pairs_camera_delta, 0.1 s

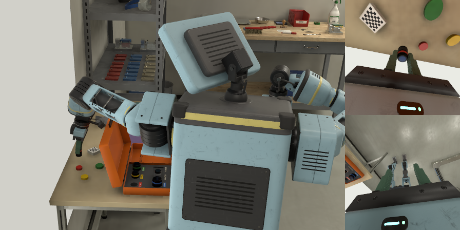R 395 44 1748, -3 91 41, 98 10 -17, 58. L -424 155 2019, -20 89 41, -2 41 -91, 27. Base. Camera 1052, 3 -91 -41

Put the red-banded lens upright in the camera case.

R: position x=+0 y=+0 z=+0 | L: position x=-1 y=-40 z=-21 rotation rx=-0.2 ry=+0.2 rz=-0.6 grip=-5 | base forward=+0 left=+0 turn_left=+0.0
